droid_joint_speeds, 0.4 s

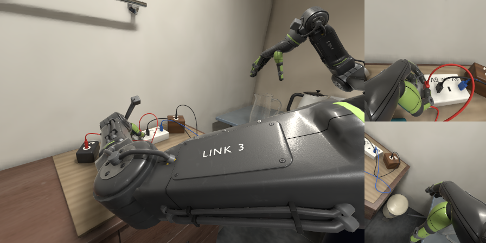R joints 70 67 -32 124 -105 103 -135, 412 -304 314, 0 0 -100, 100 0 0, 96, tips 15 -12 123, 21 106 124, 4 106 125, -13 107 122, -28 104 102. L joints 58 27 -57 52 90 -33 23, 694 133 59, 9 -74 -66, -99 -12 0, 5, tips 20 -32 106, 18 -60 108, 6 -45 62, -10 -43 56, -22 -42 51. Torso joints 402. Base. Camera 125 431 378, 67 -64 -38, -67 -74 5

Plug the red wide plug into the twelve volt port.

[0.00, 0.00, 0.00, 0.00, 0.00, 0.00, 0.00, 0.00, 0.000, 0.000, 0.000, 0.000, 0.000, 0.000, 0.000, 0.000, 0.000, 0.000, 0.000, 0.000, 0.000, 0.000, 0.000, 0.00, -0.01, 0.00, -0.02, 0.01, 0.00, -0.02, 1.00, 0.004, -0.014, -0.011, 0.005, 0.010, -0.012, 0.000, 0.000, 0.000, 0.000, 0.000, 0.000, 0.000, 0.000, 0.000, 0.000, 0.000, 0.000, 0.000]
